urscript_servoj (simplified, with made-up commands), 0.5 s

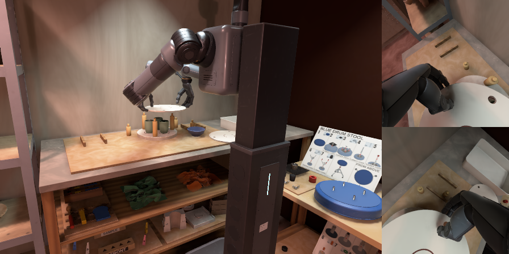R joints 47 29 -45 96 50 -105 147, 589 -54 1005, 7 56 -83, 3 -83 -56, 32, tips 16 23 123, 26 71 125, 6 71 125, -15 71 121. L joints 38 33 -37 100 38 -115 140, 581 169 1003, 10 -38 -92, 3 -92 39, 32, tips 17 -22 124, 26 -71 125, 6 -71 124, -15 -71 121. Torso joints 758. Base. Camera -695 690 1240, 81 -52 -25, -54 -84 2
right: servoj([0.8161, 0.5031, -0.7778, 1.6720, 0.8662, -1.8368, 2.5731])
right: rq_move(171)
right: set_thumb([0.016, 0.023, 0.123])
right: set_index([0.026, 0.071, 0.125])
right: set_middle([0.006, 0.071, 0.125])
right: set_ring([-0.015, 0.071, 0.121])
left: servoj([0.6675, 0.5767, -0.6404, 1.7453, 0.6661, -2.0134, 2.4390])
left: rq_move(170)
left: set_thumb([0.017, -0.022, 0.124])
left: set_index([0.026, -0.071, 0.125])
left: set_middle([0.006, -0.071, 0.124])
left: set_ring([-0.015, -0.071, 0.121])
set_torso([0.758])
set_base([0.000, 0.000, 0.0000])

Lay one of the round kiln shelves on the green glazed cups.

right: servoj([0.8171, 0.4869, -0.7765, 1.6750, 0.8728, -1.8225, 2.5837])
right: rq_move(211)
right: set_index([0.026, 0.069, 0.125])
right: set_middle([0.006, 0.044, 0.113])
left: servoj([0.6710, 0.5604, -0.6405, 1.7476, 0.6740, -2.0047, 2.4495])
left: rq_move(210)
left: set_index([0.026, -0.068, 0.124])
left: set_middle([0.006, -0.043, 0.112])
set_base([0.000, 0.000, -0.0001])
